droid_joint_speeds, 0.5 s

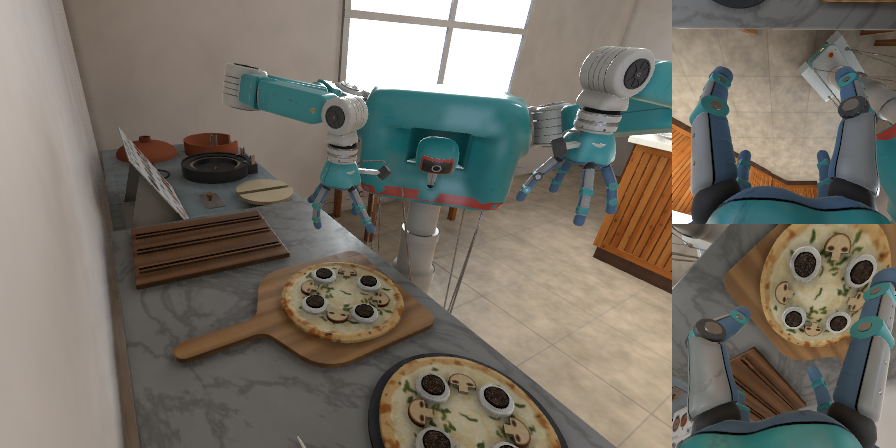R joints 89 60 -75 112 99 -87 105, 418 -196 1027, 0 0 -100, 83 -56 0, 92, tips 0 -54 124, 96 0 109, 0 52 124, -90 0 114. L joints 99 63 -71 102 -70 98 -27, 435 216 1137, 0 0 -100, 0 -100 0, 126, tips 0 73 123, 73 0 123, 0 -73 123, -73 0 123. Torso joints 462. Base. Camera 1115 -53 1375, -87 -18 -46, -23 97 6

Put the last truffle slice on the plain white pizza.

[0.11, -0.01, 0.07, 0.09, 0.12, -0.08, 0.13, 0.21, 0.000, 0.000, 0.000, 0.000, 0.000, 0.000, 0.000, 0.000, 0.000, 0.000, 0.000, 0.000, 0.00, 0.00, 0.00, 0.00, 0.00, 0.00, 0.00, 0.00, 0.000, 0.000, 0.000, 0.000, 0.000, 0.000, 0.000, 0.000, 0.000, 0.000, 0.000, 0.000, 0.000, 0.000, 0.000, 0.000]
